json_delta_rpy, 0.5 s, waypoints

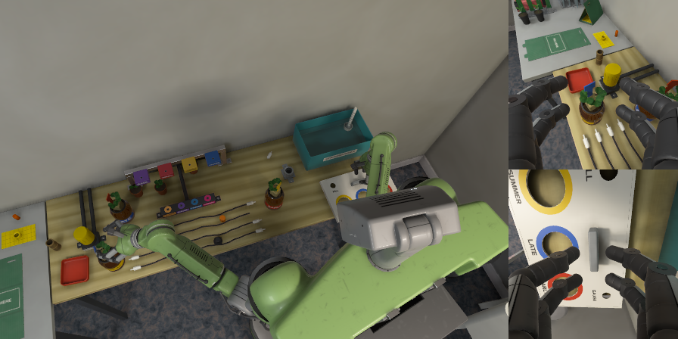R 368 -435 94, 1 1 -100, 98 -19 1, 28, tips 18 -22 146, 18 22 146, -18 22 147, -18 -21 147. L 524 545 282, 48 66 -57, 81 -59 0, 57, tips 18 37 147, 18 -37 147, -18 -37 147, -18 37 147. Base. Camera -3 323 1446, 40 -25 -88, -49 -87 2

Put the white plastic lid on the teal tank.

{"right": {"position": {"x": 2.5, "y": -0.3, "z": -59.1}, "rotation": {"roll": -0.2, "pitch": 0.6, "yaw": 0.8}, "thumb": {"thumb_x": 0.0, "thumb_y": 0.5, "thumb_z": -0.2}, "index": {"index_x": 0.0, "index_y": -0.2, "index_z": -0.3}, "middle": {"middle_x": 0.0, "middle_y": 0.3, "middle_z": -0.5}, "ring": {"ring_x": 0.0, "ring_y": -0.3, "ring_z": 0.1}}, "left": {"position": {"x": -0.2, "y": -0.2, "z": 0.2}, "thumb": {"thumb_x": 0.0, "thumb_y": 0.5, "thumb_z": 0.2}, "index": {"index_x": 0.0, "index_y": 0.5, "index_z": 0.2}, "middle": {"middle_x": 0.0, "middle_y": 0.5, "middle_z": 0.2}, "ring": {"ring_x": 0.0, "ring_y": -0.5, "ring_z": 0.2}}, "base": {"forward": 0.0, "left": -0.1, "turn_left": 0.0}}
